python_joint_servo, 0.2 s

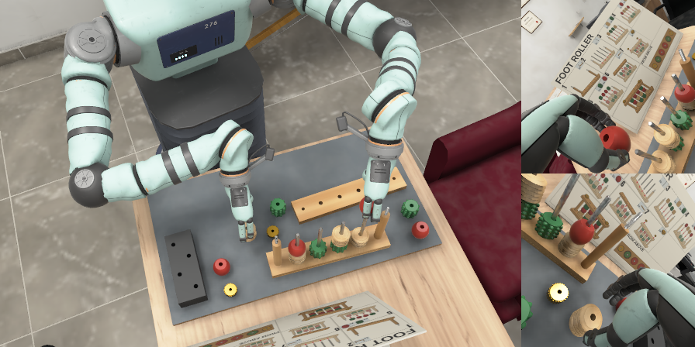R joints 82 40 -64 111 90 -132 149, 535 -74 71, 0 0 -100, 93 -37 0, 46, tips 12 10 105, 18 69 105, 3 69 105. L joints 88 48 -43 79 98 -91 40, 669 133 210, 1 0 -100, -85 52 -1, 31, tips 13 -18 105, 18 -61 105, 3 -62 105. Torso joints 153. Camera 990 -202 1077, -47 18 -86, 43 90 -5
right.servo_j([1.437, 0.700, -1.117, 1.933, 1.573, -2.310, 2.594])
right.gripper.move(0.046)
right.move_thumb(0.012, 0.010, 0.105)
right.move_index(0.018, 0.069, 0.105)
right.move_middle(0.003, 0.069, 0.105)
left.servo_j([1.539, 0.843, -0.743, 1.378, 1.707, -1.590, 0.700])
left.gripper.move(0.031)
left.move_thumb(0.013, -0.018, 0.105)
left.move_index(0.018, -0.061, 0.105)
left.move_middle(0.003, -0.062, 0.105)
torso.move(0.153)

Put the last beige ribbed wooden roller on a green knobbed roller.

right.gripper.move(0.047)
right.move_index(0.017, 0.069, 0.105)
left.servo_j([1.495, 0.844, -0.742, 1.393, 1.689, -1.559, 0.690])
left.gripper.move(0.016)
left.move_thumb(0.014, -0.031, 0.102)
left.move_index(0.017, -0.052, 0.104)
left.move_middle(0.003, -0.058, 0.104)
